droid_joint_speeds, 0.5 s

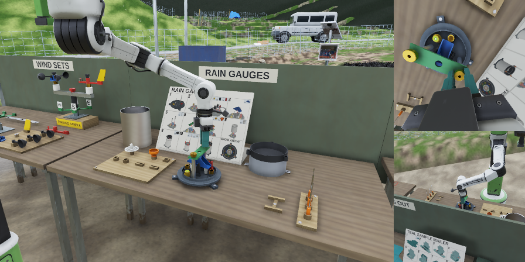R joints -15 80 114 92 -78 -67 156, 703 -243 131, 0 0 -100, 84 53 0, 25. Torso joints 542. Base. Camera -285 -599 548, 88 35 -33, 37 -93 0

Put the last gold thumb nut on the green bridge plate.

[0.00, 0.00, 0.00, 0.00, 0.00, 0.00, 0.01, 0.58, 0.000, 0.000, 0.000, 0.000]
